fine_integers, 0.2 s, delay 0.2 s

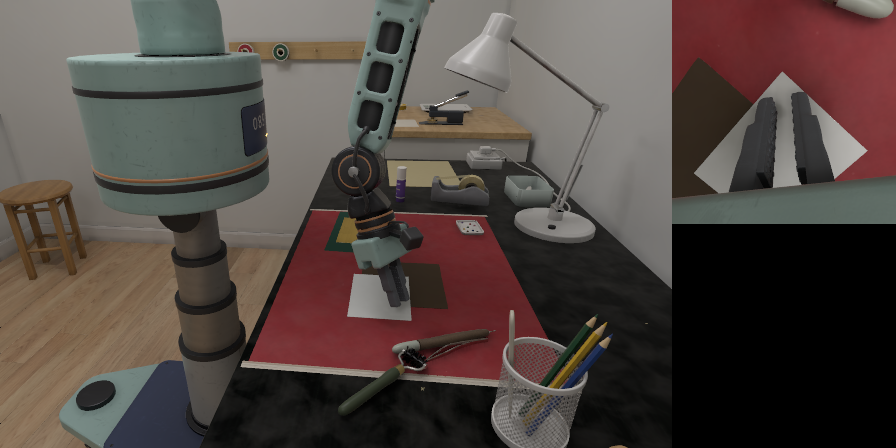R 450 -250 14, 33 -26 -91, -62 -79 0, 12. Camera 412 -828 418, -11 91 -41, 99 11 -1
45013,-25032,1391,27785,-9584,6030,1224

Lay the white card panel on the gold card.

43372,-25101,-542,27726,-9708,6020,1224
